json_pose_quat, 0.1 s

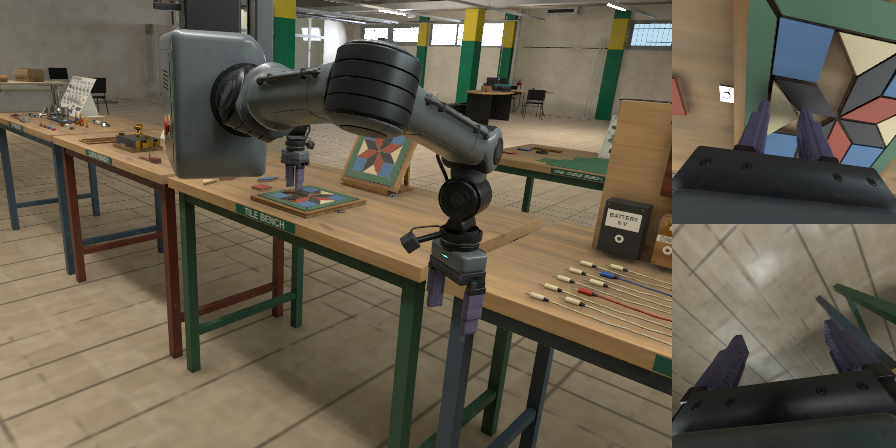R 332 -450 55, 0 0 -100, 0 100 0, 94. L 356 556 46, 0 0 -100, 41 -91 0, 35. Base. Camera -165 -1126 460, 36 88 -30, 93 -36 5
{"right": {"position": [0.332, -0.450, 0.055], "rotation": [0.000, 0.000, 1.000, 0.000], "gripper": 0.094}, "left": {"position": [0.356, 0.556, 0.046], "rotation": [0.001, 0.978, 0.210, -0.002], "gripper": 0.035}, "base": [0.000, 0.000, 0.000]}

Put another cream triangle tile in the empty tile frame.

{"left": {"position": [0.354, 0.555, 0.042], "gripper": 0.026}}
